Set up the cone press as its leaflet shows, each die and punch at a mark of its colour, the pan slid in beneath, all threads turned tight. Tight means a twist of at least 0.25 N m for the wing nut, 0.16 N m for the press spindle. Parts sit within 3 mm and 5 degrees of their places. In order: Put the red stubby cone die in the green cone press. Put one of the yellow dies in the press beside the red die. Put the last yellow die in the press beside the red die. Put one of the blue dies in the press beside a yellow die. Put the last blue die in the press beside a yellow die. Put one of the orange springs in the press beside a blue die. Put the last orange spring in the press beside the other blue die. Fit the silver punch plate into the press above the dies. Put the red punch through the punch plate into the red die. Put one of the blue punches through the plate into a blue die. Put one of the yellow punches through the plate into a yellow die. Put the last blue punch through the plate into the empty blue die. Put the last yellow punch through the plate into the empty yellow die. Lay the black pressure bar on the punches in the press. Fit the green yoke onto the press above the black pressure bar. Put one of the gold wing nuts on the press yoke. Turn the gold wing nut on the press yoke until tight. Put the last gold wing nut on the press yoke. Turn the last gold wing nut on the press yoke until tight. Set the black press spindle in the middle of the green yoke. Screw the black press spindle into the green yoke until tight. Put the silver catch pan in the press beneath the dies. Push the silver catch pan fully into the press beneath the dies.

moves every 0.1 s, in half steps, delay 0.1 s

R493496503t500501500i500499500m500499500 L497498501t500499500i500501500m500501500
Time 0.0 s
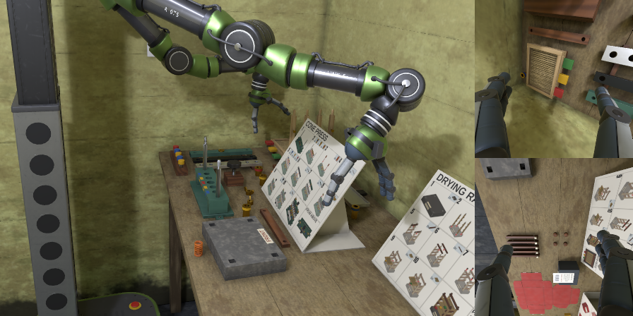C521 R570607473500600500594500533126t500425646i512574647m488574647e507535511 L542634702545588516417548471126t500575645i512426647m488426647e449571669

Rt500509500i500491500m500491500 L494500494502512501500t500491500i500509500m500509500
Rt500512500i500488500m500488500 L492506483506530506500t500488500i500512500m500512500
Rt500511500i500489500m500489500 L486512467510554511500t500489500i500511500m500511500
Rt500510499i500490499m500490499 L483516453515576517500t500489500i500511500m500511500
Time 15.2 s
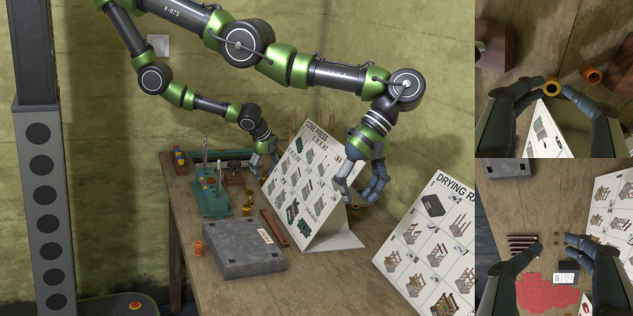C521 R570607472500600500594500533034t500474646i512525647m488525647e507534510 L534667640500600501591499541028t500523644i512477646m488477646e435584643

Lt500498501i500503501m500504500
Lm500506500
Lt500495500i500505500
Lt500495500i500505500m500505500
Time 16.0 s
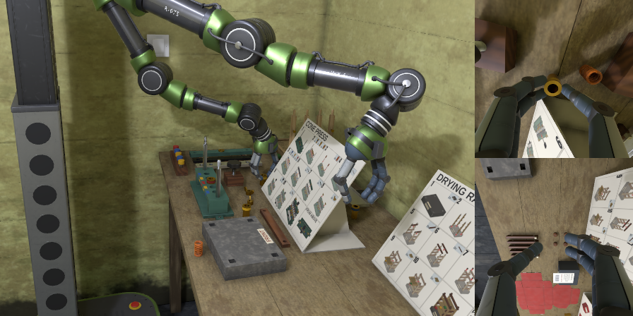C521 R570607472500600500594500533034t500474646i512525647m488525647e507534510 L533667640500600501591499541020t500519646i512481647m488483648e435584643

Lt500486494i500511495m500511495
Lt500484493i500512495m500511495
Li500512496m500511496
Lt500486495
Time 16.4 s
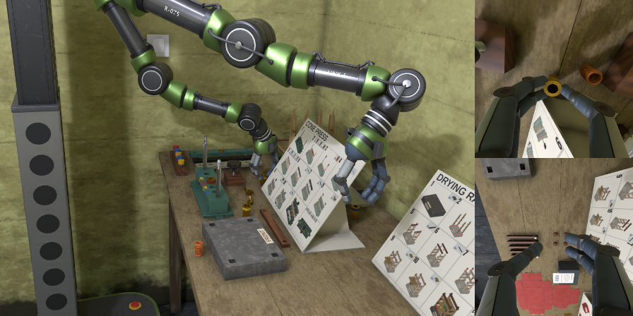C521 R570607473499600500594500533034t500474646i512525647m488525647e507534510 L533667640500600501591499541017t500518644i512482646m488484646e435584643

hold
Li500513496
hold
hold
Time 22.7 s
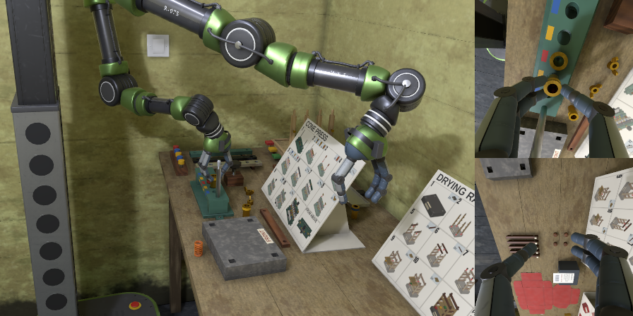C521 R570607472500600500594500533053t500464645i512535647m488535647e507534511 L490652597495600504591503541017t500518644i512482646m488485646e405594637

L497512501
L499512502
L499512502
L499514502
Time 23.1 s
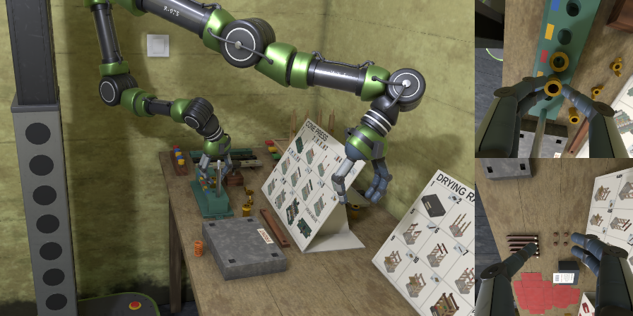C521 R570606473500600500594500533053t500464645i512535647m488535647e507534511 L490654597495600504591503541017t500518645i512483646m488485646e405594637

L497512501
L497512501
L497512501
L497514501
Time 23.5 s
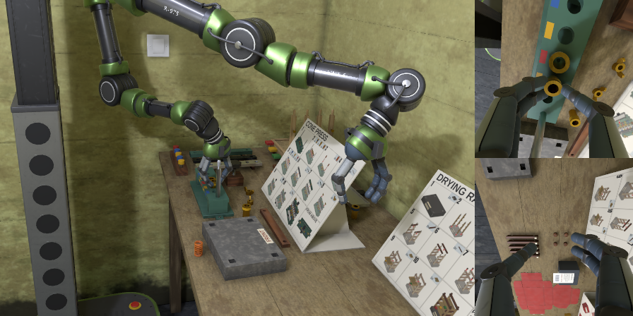C521 R570607472500600500594500533053t500464645i512535647m488535647e507534511 L490656597495600504591503541017t500518645i512483646m488485646e405594637

L499512502
L499506502
L497498501
hold
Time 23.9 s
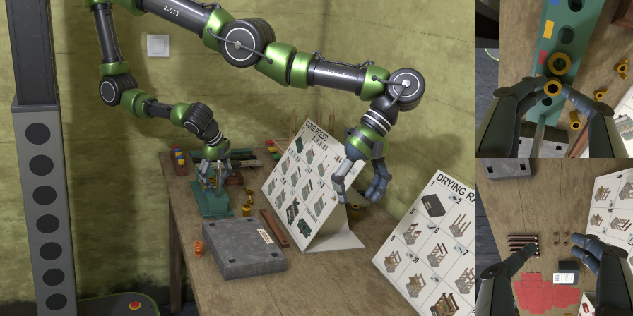C521 R570606473500600500594500533053t500464645i512535647m488535647e507534511 L490658597496600504591502541017t500518645i512482646m488485646e405594637

hold
hold
hold
hold
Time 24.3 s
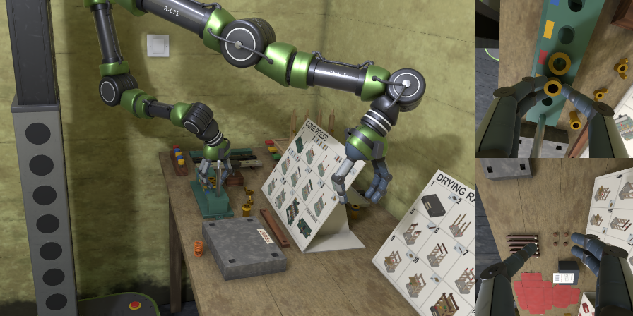C521 R570607473500600500594500533053t500464645i512535647m488535647e507534511 L490658597496600504591503541017t500518645i512482646m488485646e405594637

R477512492513488499500 L499498502t500488495i500512496m500508497
R455530481529472500500 L499492502t500494498i500506498m500504499
R428554468544454498500 L499470502t500501500i500499500m500499500
R407568463555438495500 L500444504t500502500i500498500m500498500
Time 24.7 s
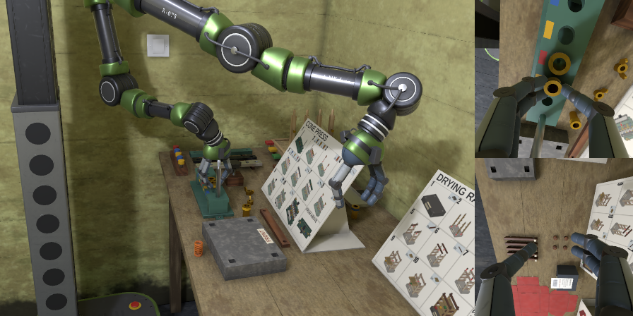C521 R567609471499600508591497540053t500464645i512535647m488535647e506537509 L490658597495600504591503541018t500518645i512482646m488484646e405594637

R393578474558424495500 L506416530498500499500t500503500i500497500m500497500
R389584490557416494500 L514400564t500503500i500497500m500497500
R400590526547410494500 L524404606497500498500t500503500i500498500m500495500
R416596560535408494500 L532416638498500496500t500503500
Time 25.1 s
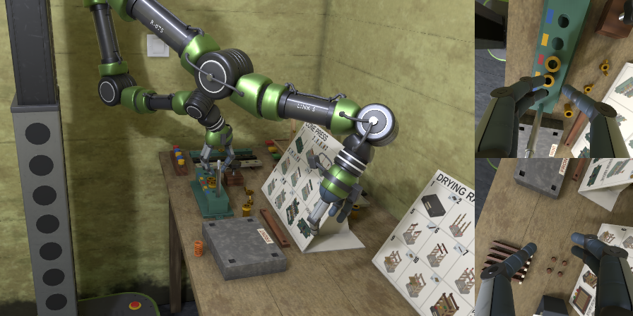C521 R550623468491591540565475572053t500464645i512535647m488535647e493554504 L492643604496600503591502541025t500522645i512478646m488481646e403594640

R441596598520412494500 L537428655496498495500i500499500m500497500
R462590625509420494500 L538438658497498493500m500498500
R479582643499430494500 L532446638
R486572653493438493500 L526458610
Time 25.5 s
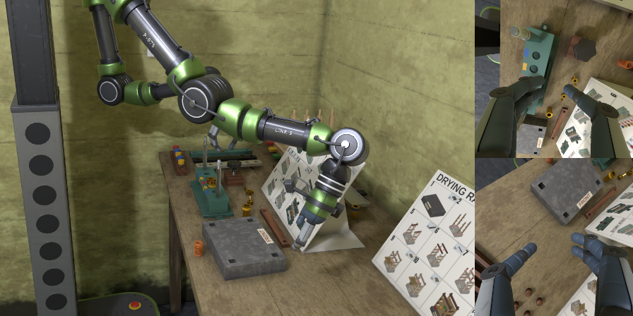C521 R542638485475588539527467591053t500464645i512535647m488535647e483571516 L499633628499600500591501541029t500524645i512477646m488478646e402595644

R490564658488446492500 L514472571499500497500
R490556663487452491500 L507484538
R486550665486458489500
R481544669485460486500
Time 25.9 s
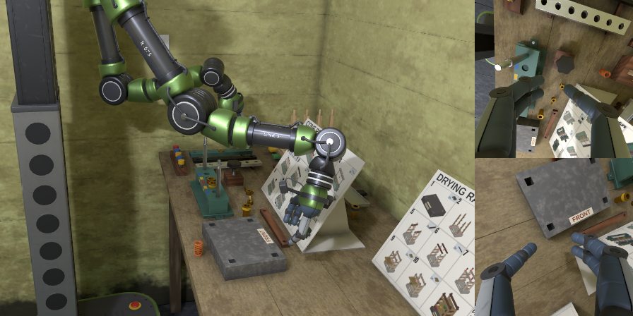C521 R541647506470591527502472596053t500464645i512535647m488535647e477579529 L501630636500600500591501541029t500524645i512477646m488477646e402595646

R474540669486464484500
R467534669486464481500
R456530667487466480500
R447524666488466478500
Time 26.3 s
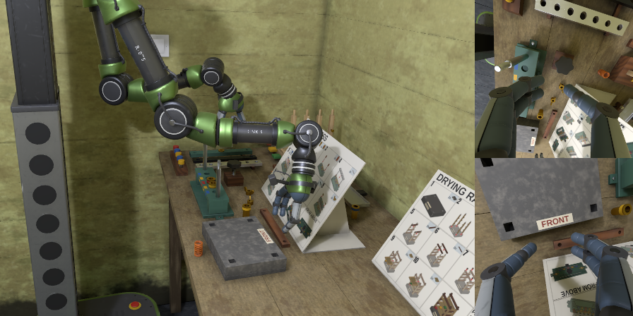C521 R538653532474596513480481596053t500464645i512535647m488535647e465587542 L501630636500600500591500541029t500524645i512477646m488477646e402595646

R438518662489466476500
R428514658490464475500
R418508652494464472500
R413504641497466472500
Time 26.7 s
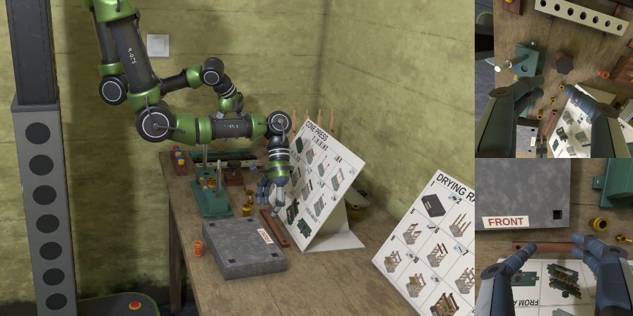C521 R529657557485599502460492591053t500464645i512535647m488535647e449593550 L501630636500600500591500541029t500524645i512477646m488477646e402595646

R418498619499470476500
R431496591500476478500
R454496556501484487500
R474498529
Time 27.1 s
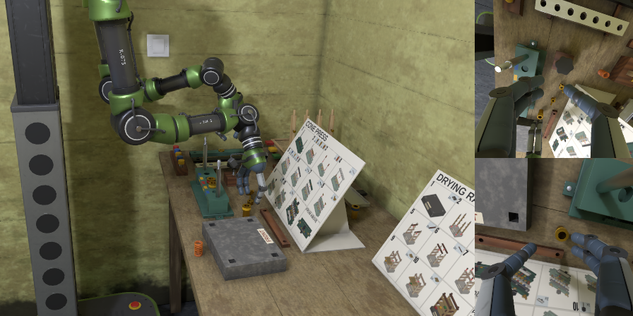C521 R517657576499600499445500584053t500464645i512535647m488535647e433596548 L500630637500600500591500541029t500524645i512477646m488477646e402595646

hold
hold
hold
hold
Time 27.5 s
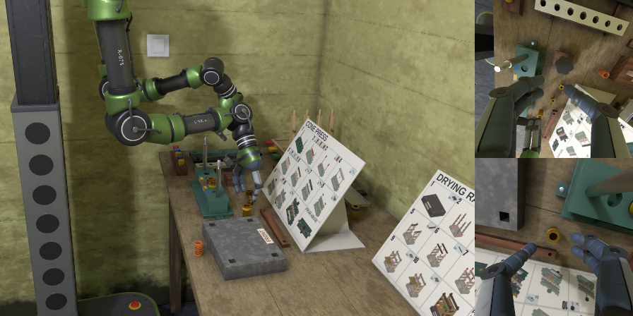C521 R516657578500600500444500583053t500464645i512535647m488535647e432596548 L501630636500600500591500541029t500524645i512477646m488477646e402595646

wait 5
R497498501 L498500499
hold
hold
R499522497t500505500i500495500m500495500 L498498499
R503544495498500499500
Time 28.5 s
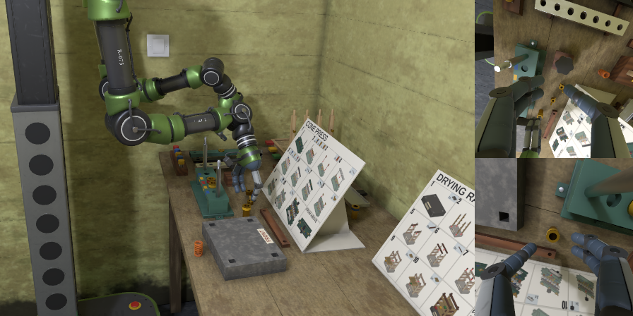C521 R516657578500600500444500583053t500464645i512535647m488535647e432596548 L501630636500600500591500541029t500524645i512477646m488477646e402595646

R503560495t500505500i500495500m500495500
R502558497t500505500i500495500m500495500
R498542499t500505500i500495500m500495500
Rt500505500i500495500m500495500
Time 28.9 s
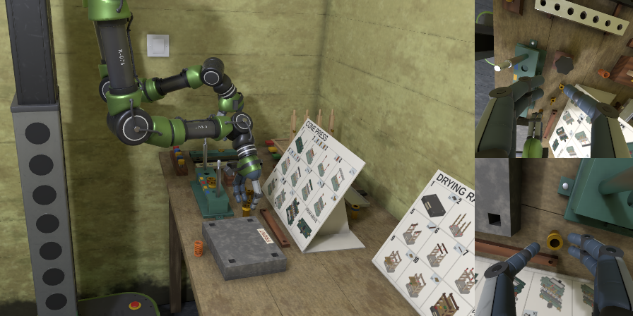C521 R516665577500600499444500583041t500470646i512529647m488529647e433596549 L501630636500600500591500541029t500524645i512477646m488477646e402595645

Rt500505500i500495500m500495500
Rt500505500i500495500m500495500
R498500499t500505500i500495500m500495500
Rt500505500i500495500m500495500
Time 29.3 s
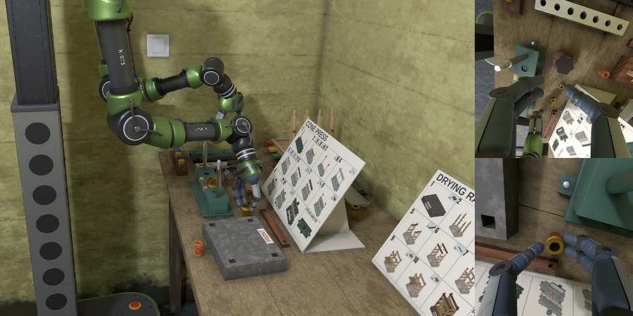C521 R516667577500600499444501583029t500477646i512523647m488523647e433595549 L501630636500600500591500541029t500524645i512477646m488477646e402595646

Rt500505500i500495500m500495500
Rt500505500i500495500m500495500
Rt500503500i500495500m500495500
Rt500503499i500497499m500497499
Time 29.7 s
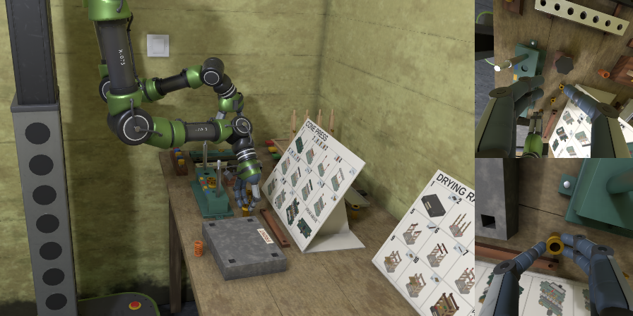C521 R516667577500600499444501583021t500481646i512519647m488518647e433595549 L501630636500600500591500541029t500524645i512477646m488477646e402595646

Rt500509496i500493497m500493497
Rt500515493i500489495m500489495
Rt500516493i500488495m500488495
Ri500487496
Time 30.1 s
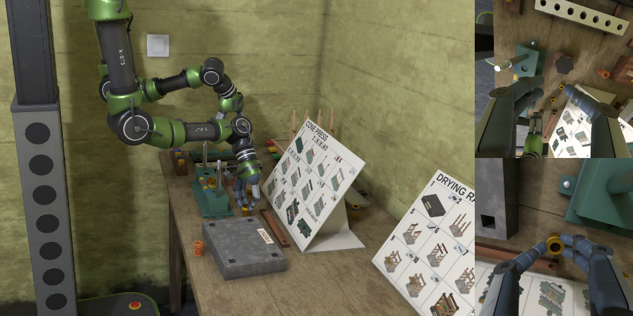C521 R516667577500600499444501583018t500483645i512518646m488517646e433595549 L501630636500600500591500541029t500524645i512477646m488477646e402595646

Rm500487495
hold
R497494501i500487495 L497498505
R497470501 L495498530500492500500
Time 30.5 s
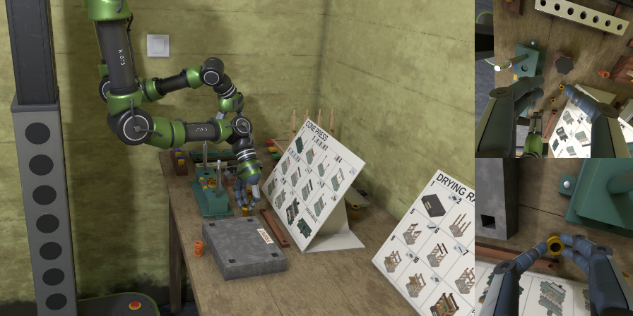C521 R516667577500600499444501583017t500483644i512518647m488517646e433595549 L501630636500600500591500541029t500524645i512477646m488477646e402595645

R497442501 L493498562500484500500
R493404507500494500500 L489500602500474500500
R482380520500488500500 L485500633500466500500
R461382546502470501500 L482500653501462498500
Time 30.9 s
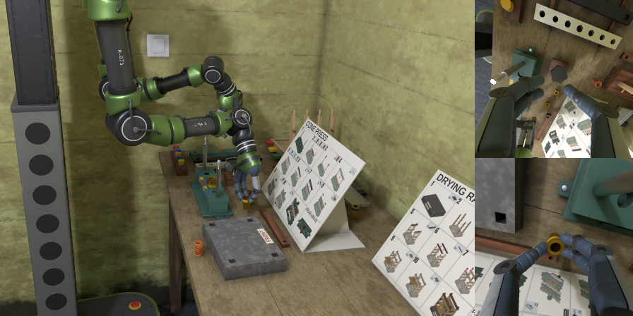C521 R516658578500600499443501582017t500483644i512517647m488517646e432596548 L500630646500600499587500549029t500524645i512477646m488477646e402595647

R438400574501454503500 L480498656503460499500
R418434597501438503500 L483498637503464499500
R407458611501428503500 L486498610502472501500
R401478617502422504500 L490498570502482501500
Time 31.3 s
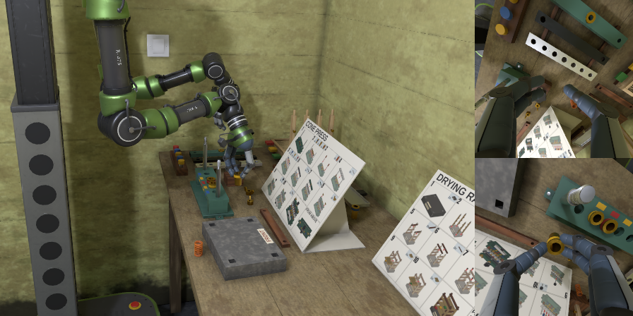C521 R507643589500600500425500566017t500483644i512517647m488517646e428596546 L498630669500600499575500566029t500524645i512477646m488477646e401595649

R398488620502420504500
R402500618502422504500
R409514608502428504500
R432534580502446504500
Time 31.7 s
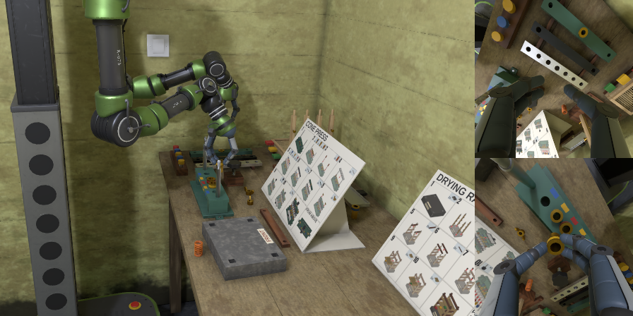C521 R492642607498600499404499529017t500483644i512517647m488517646e425596544 L497630676500600500571500570029t500524645i512477646m488477646e402595650

R457548548
R479542522503484502500
R492526509
R496510502502498501500
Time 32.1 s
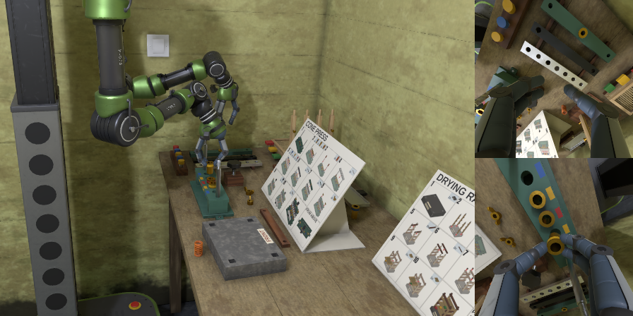C521 R485648615497600499401497511017t500483644i512517647m488517646e425596544 L497630676500600500571500570029t500524645i512477646m488477646e402595650

hold
hold
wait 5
R498502499
R499506497
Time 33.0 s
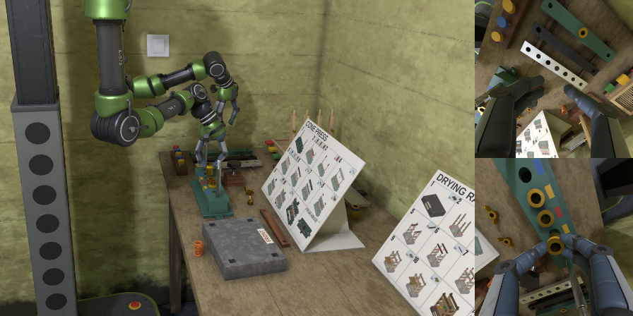C521 R485649616497600500401497511017t500483644i512517647m488517646e425596544 L497630676500600500571500570029t500524645i512477646m488477646e402595650

R499510497499500502500
R499512494t500513495
R498512496
R498512496499500502500
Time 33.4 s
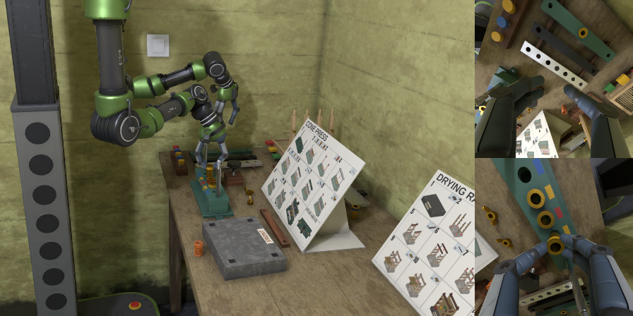C521 R485650615496600499401496511017t500483644i512517647m488517646e425596544 L497630676500600500571500570029t500524645i512477646m488477646e402595650

R498514499
R498514499
R498512499
R498514499
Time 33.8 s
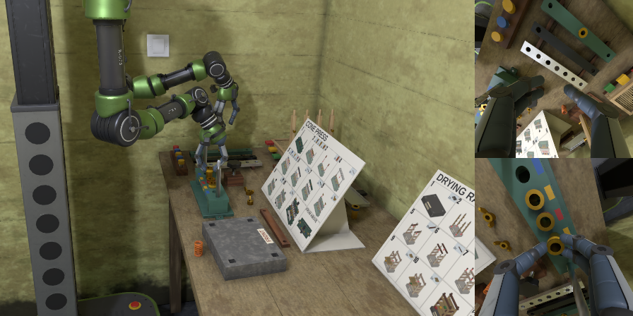C521 R485652615495600499401495511017t500483644i512517646m488517646e425596544 L497630676500600500571500570029t500524645i512477646m488477646e402595650

R498514499
R498514499
R498514499
R498514499
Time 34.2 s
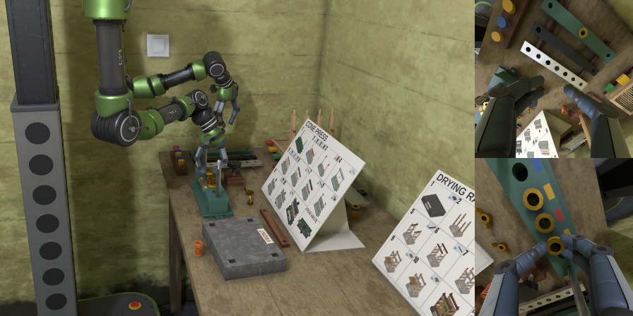C521 R485655615495600499401495511017t500483645i512517646m488517646e425596544 L497630676500600500571500570029t500524645i512477646m488477646e402595650

R498514499
R498514499
R500510500
hold
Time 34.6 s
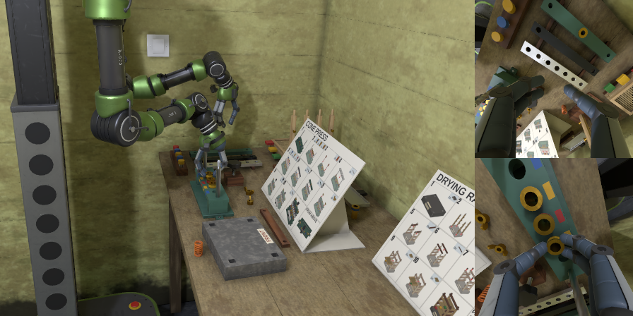C521 R485657615495600499401495511017t500483645i512517646m488517646e425596544 L497630676500600500571500570029t500524645i512477646m488477646e402595650

hold
Ri500486494
hold
hold
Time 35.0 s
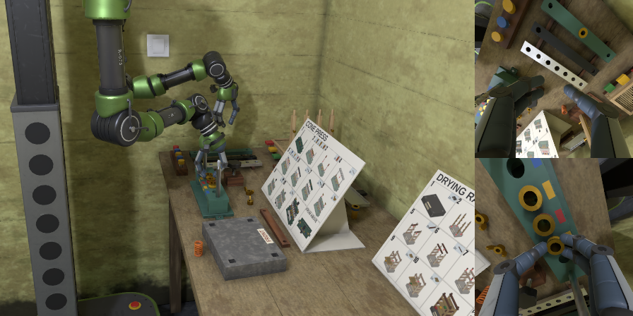C521 R485658615495600499401495511017t500483644i512517646m488517646e426596544 L497630676500600500571500570029t500524645i512477646m488477646e402595650

Rt500507498i500493498m500493498 L470500506500494500500
R498494499t500501500i500500501m500499500 L438500515500488500500
R498476499t500498500i500501500m500501500 L395500522500480500500
R498450499t500497500i500502500m500502500 L367498528501474498500
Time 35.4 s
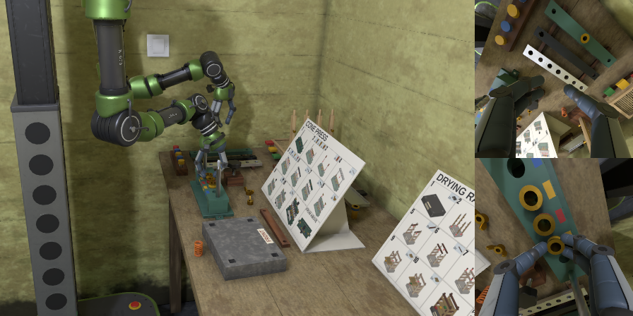C521 R485658615495600499401495511020t500482645i512519647m488519647e426596544 L492630677500600500569500572029t500524645i512477646m488477646e399595650

R498412499t500496499i500503499m500503499 L346500531500470500500
R497380498t500497500m500503500 L338500533500468500500
R497356498t500497500i500503500m500503500 L337500535500468500500
R498350499t500498501 L342498534500470500500
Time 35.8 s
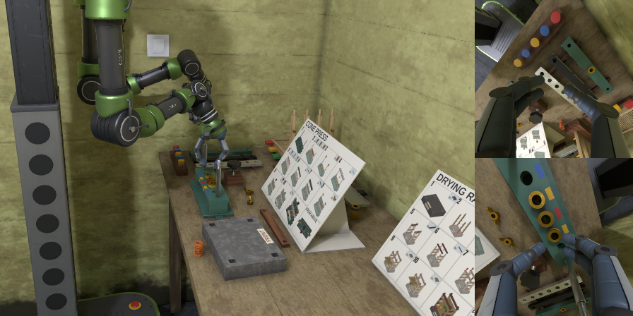C521 R485644615496600499401496511026t500478645i512522646m488521646e426596544 L469630682501600500557500582029t500524645i512477646m488477646e381596646

R498366499t500498501 L363498528500474500500
R498392496 L392498520502480501500
R498430496 L430500512502486501500
R498462496
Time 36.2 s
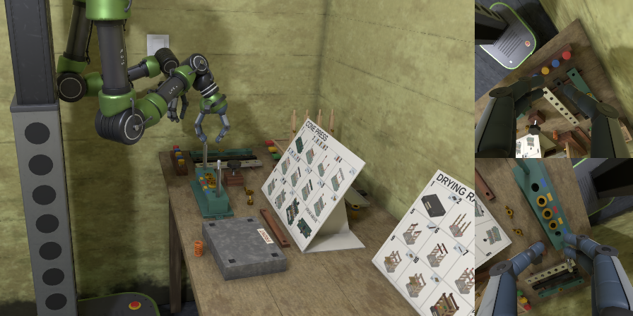C521 R485624615496600499401496511029t500476645i512523646m488522646e428596547 L449630687501600500545500589029t500524645i512477646m488477646e364592637

R498484499
hold
hold
hold
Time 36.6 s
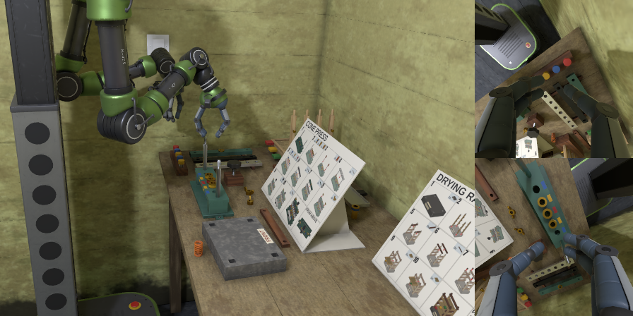C521 R485621615495600499401495511029t500476646i512523646m488522646e428596549 L446630688501600500543500590029t500524645i512477646m488477646e361591635

B500500499
L498498499 B503500493
B510500481
B517500468
B523500455
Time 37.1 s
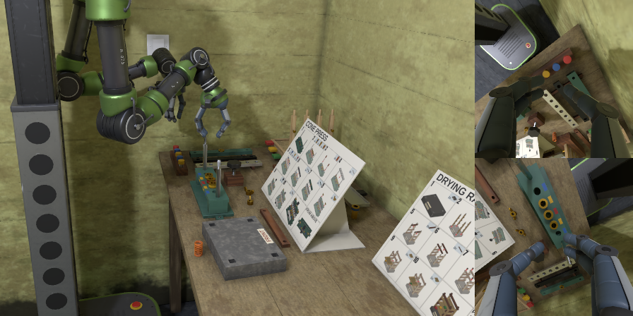C521 R486621613496600499401496513029t500476646i512523646m488522646e429596548 L449630687501600500545499589029t500524645i512477646m488477646e364591636

B528500444
B533500435
B537500428
B538499424
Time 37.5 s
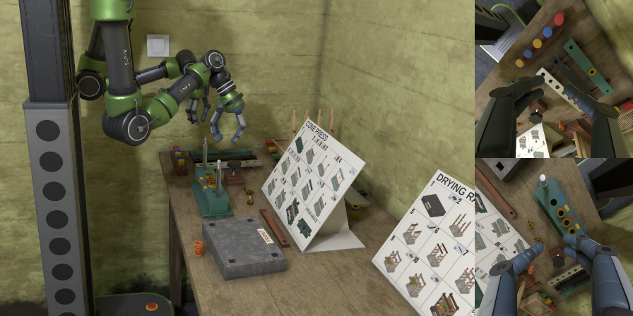C521 R500621601495600500404496528029t500476646i512523646m488522646e433596546 L475630680501600500559500581029t500524645i512477646m488477646e383591643

B539499423
B538499425
B536499429
B532499435
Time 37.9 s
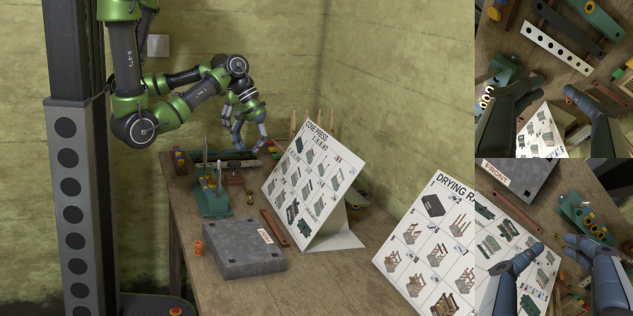C521 R516621580495600501413495549029t500476646i512523646m488522646e438596542 L509630662500600500575500566029t500524645i512477646m488477646e411591647

B528500444
B523500455
B517500467
B509500480
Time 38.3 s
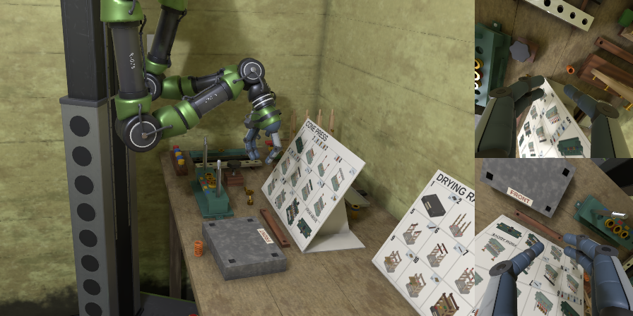C521 R525621562495600502423495563029t500476646i512523646m488522646e441596537 L531630644500600500585500552029t500524645i512477646m488477646e431591646

hold
hold
hold
hold
